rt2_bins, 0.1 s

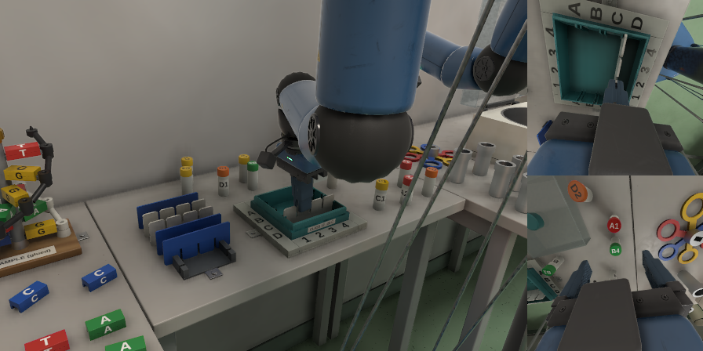R 477 -313 125, 0 0 -100, 0 -100 0, 94. L 338 54 59, 0 -13 -99, -100 0 0, 2. Base. Camera -217 525 452, 75 -51 -42, -55 -84 3

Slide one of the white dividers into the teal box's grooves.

0 128 128 128 128 128 128 0 128 128 128 128 128 128 206 128 128 128
